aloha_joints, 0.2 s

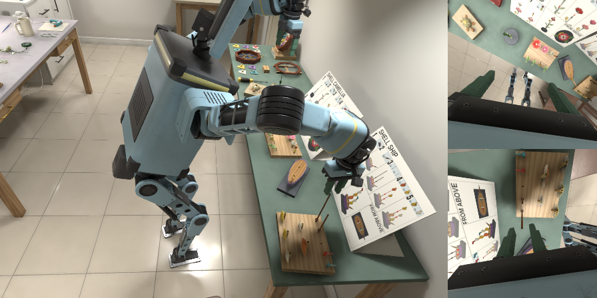R joints 12 132 -10 103 129 -60 100, 418 -514 208, 0 -1 -100, -99 12 0, 29. L joints 144 15 -80 69 -69 115 -119, 504 81 443, 0 0 -100, 0 -100 0, 110. Torso joints 416. Base. Camera -170 -936 890, 30 69 -66, 94 -33 8
[2.518, 0.258, -1.395, 1.200, -1.196, 2.003, -2.071, 1.00, 0.201, 2.306, -0.182, 1.790, 2.258, -1.048, 1.747, 0.26, 0.416, 0.000, 0.000, 0.000]

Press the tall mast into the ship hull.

[2.518, 0.257, -1.396, 1.199, -1.196, 2.003, -2.071, 1.00, 0.176, 2.297, -0.180, 1.794, 2.245, -1.023, 1.757, 0.26, 0.416, 0.000, 0.000, 0.000]
